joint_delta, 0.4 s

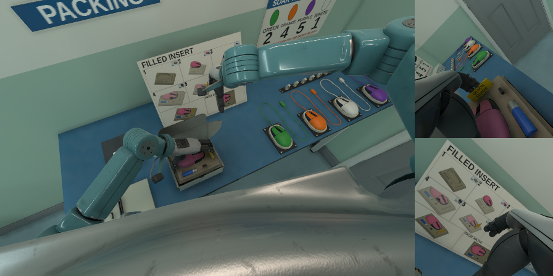R joints 80 39 -97 115 -143 75 -94, 470 -133 242, 0 0 -100, 100 0 0, 96, tips 15 -12 123, 21 106 124, 4 106 125. L joints 14 14 -43 103 42 -66 -35, 328 -18 104, 1 -9 -100, -21 97 -9, 96, tips 17 28 114, 23 -116 118, 5 -115 121. Torso joints 448. Base. Head -13 62. Camera 93 -14 685, 46 -10 -88, -22 -97 0

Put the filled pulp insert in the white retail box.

Rt500500500i500500500 L502491492451506536467500t497483507i499533507m500523503 B500500500
